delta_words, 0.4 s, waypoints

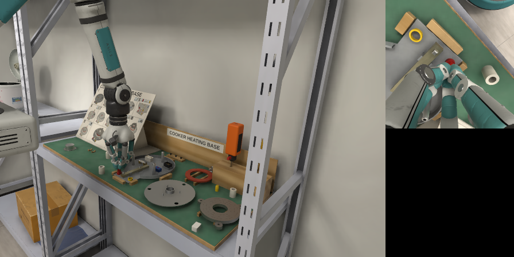R -239 389 837, 0 100 0, -67 0 74, 4, tips 0 -10 149, 7 -1 150, 6 11 153, -5 5 150, -12 -5 150. Base. Camera 451, 2 28 96, 100 -6 0

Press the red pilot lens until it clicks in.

R down 9 tipaway 0 close 4t500507496i492503496m491487493r506493496l509504494 B500500500
